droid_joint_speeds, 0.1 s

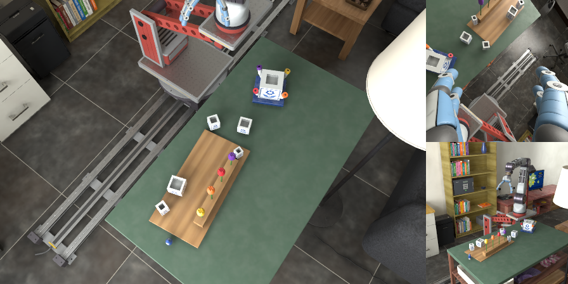R joints 70 -20 114 -1 59 60, 426 -363 1246, 14 -42 -89, -66 -72 23, 126, tips 18 -74 147, 18 74 147, -18 74 147, -18 -74 147. Torso joints 369. Base. Camera 974 -1034 2158, -26 32 -91, 80 59 -2

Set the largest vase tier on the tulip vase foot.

[0.00, 0.00, 0.00, 0.00, 0.00, 0.00, 0.00, 0.000, 0.000, 0.000, 0.000, 0.000, 0.000, 0.000, 0.000, 0.000, 0.000, 0.000, 0.000, 0.000, 0.000, -0.182, 0.00]
